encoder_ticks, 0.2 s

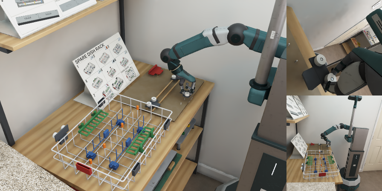R joints -101 71 53 95 165, -32 521 85, -14 -8 -99, 38 -92 2, 8, tips 17 31 124, 15 64 125, 7 45 63. Torso joints 751. Base. Camera -1249 31 998, 69 43 -58, 54 -84 0
903,2857,2652,3126,3928,8,17,31,124,15,64,125,7,45,63,751,0,0,2048

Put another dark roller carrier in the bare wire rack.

903,2857,2652,3127,3929,0,18,57,114,20,37,114,7,45,63,752,0,0,2048
